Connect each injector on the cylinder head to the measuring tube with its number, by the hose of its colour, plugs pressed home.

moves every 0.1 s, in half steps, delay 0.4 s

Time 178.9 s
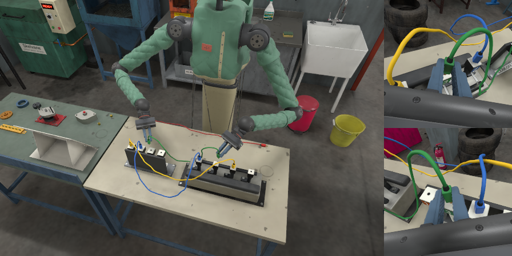C546 R435768481520543412403499478015e371753643 L529764452431545443436501577015e660784557

hold
hold
hold
R504496501 L502498500
L504498501
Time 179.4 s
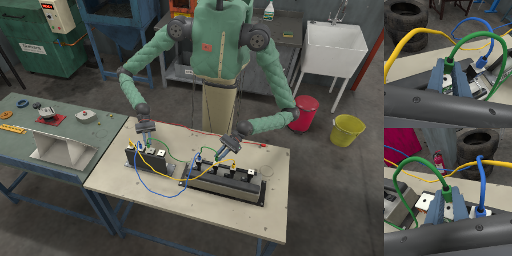C546 R435769479519540411402500479015e375759644 L529765451431542442436501577015e659785558

R504494503
hold
hold
hold
hold
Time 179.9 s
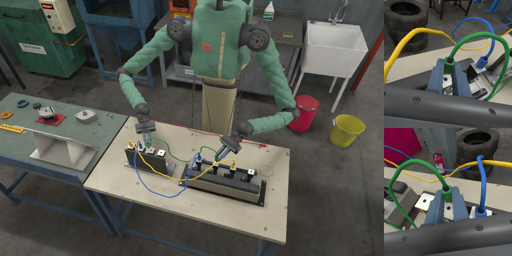C546 R435769479519541411402500479015e375759643 L529766451431542442436500577015e659785558

hold
R506500501 L502500502
R510504503 L499504504
R512512504 L499510506
R512514504e524528500 L499512508
R510514503e528532500 L501512506
R506510503e522526499 L502508502
R504510501 L502510500
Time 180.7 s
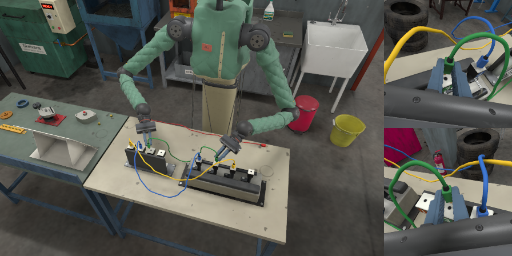C546 R436770479519541411402500479015e377760644 L529767451431542442436501577015e659785559

R504512501 L502512500
R502514502e512512498 L502514500
R502518502e520520501 L502518502
R502524500e524524500 L502524500500500500500
R502526500e520522499 L502526500
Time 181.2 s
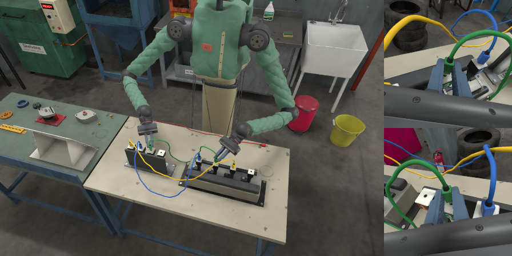C546 R437774479519541411402500479015e382766645 L528770451431542442436500577015e659786560

R502534500504500499500 L502534500
R502540498 L500538500
R502534498 L500532500
R504530499 L500530500
R504514499 L500512500
